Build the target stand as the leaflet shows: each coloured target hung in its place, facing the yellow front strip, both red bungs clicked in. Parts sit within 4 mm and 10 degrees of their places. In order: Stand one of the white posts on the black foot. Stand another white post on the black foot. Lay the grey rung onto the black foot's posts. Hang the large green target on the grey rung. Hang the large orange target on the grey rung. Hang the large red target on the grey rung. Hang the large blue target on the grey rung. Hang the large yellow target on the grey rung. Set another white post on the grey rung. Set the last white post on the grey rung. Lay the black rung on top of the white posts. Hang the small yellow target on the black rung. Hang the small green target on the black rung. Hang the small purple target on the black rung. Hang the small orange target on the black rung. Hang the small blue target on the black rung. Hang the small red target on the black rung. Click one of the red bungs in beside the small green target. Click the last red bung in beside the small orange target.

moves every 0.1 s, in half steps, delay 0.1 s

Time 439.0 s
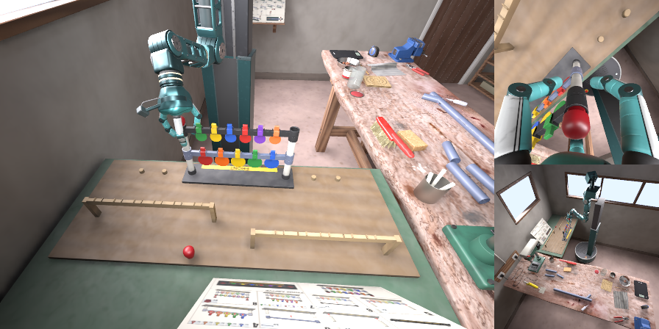C545 R454603389500600501479499598053t500465652i529517652m470517652e470563465

R500526500i501501500
R500518500
R500516500
R500516500
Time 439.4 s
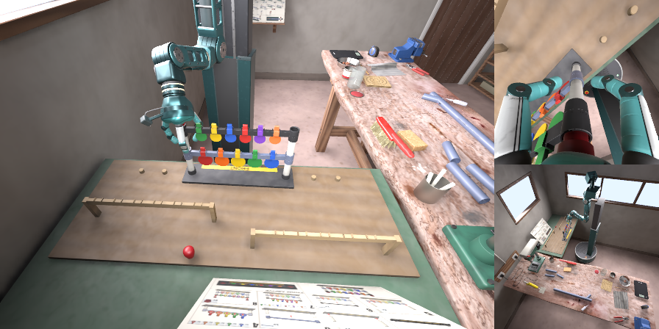C545 R454608388500600500479500598054t500465652i531518652m470518653e471563467

R502518502
R502522502
R500526502
R500530502
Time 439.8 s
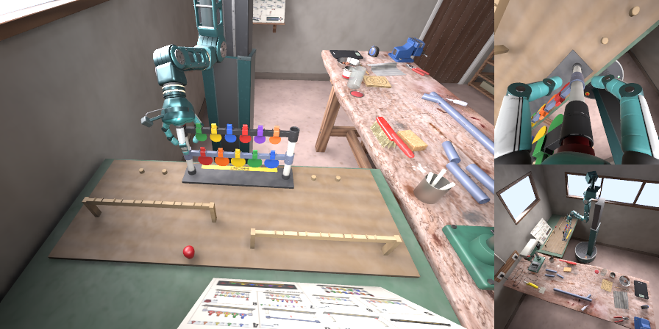C545 R454609388500600498479501598054t500465652i531518652m470518653e471563467

R501532504
hold
hold
R503514505
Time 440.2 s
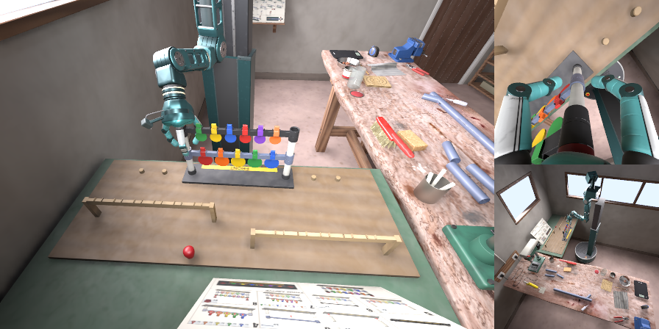C545 R453611388500600498479502598054t500465652i531518652m470518653e471563467

R501506504
R502506502
hold
hold
